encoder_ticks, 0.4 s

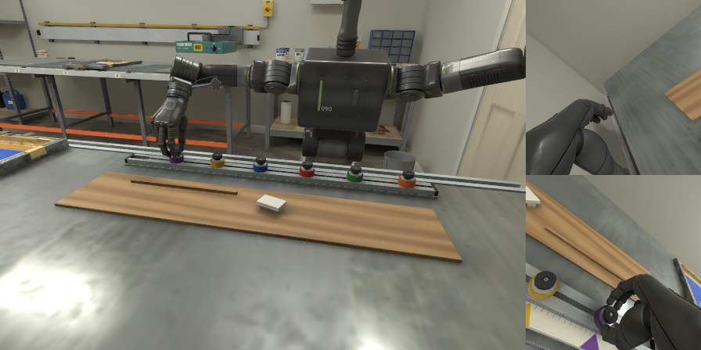R joints 139 92 -117 117 -107 67 -147, 472 -434 45, 0 0 -100, 100 -9 0, 30, tips 15 24 124, 24 69 126, 6 70 125, -10 40 66, -22 39 60. L joints 137 61 -71 85 87 -105 24, 503 382 333, 0 0 -100, -100 0 0, 96, tips 15 12 123, 21 -106 124, 4 -106 125, -13 -107 122, -28 -104 102. Torso joints 135. Base. Camera 1186 -51 337, -89 -17 -42, -20 98 2
3632,3096,722,3384,833,2810,380,30,15,24,124,24,69,126,6,70,125,-10,40,66,-22,39,60,3603,2737,1239,3020,3035,855,2325,96,15,12,123,21,-106,124,4,-106,125,-13,-107,122,-28,-104,102,135,0,0,2048

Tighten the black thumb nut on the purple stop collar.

3623,3106,735,3348,923,2770,207,30,15,24,124,24,69,126,6,70,125,-10,40,66,-22,39,59,3603,2737,1238,3021,3035,855,2325,96,15,12,123,21,-106,124,4,-106,125,-13,-107,122,-28,-104,102,135,0,0,2048
